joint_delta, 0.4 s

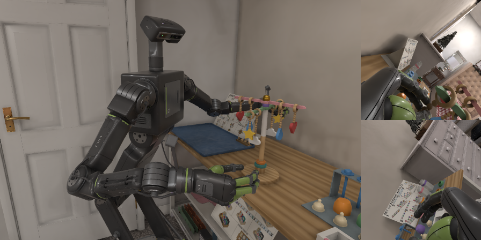R joints -16 39 31 115 93 -35 51, 461 -371 1100, 57 82 0, 82 -57 -8, 30, tips 15 24 125, 24 69 126, 6 69 125, -10 40 66, -22 39 59. L joints 32 50 -8 63 133 -74 8, 534 350 1108, -8 -100 -2, -100 8 0, 5, tips 15 -36 125, 23 -55 126, 6 -56 125, -10 -43 56, -22 -42 51. Torso joints 475. Base. Camera 510 -932 1383, -36 89 -27, 93 37 0

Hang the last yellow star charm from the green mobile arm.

R501500499499499500501501t500500500i500501500m500499500r500500499l500500500 L471497509534502522502495t501488496i499508497m500505498r500500500l501500500 B500500500
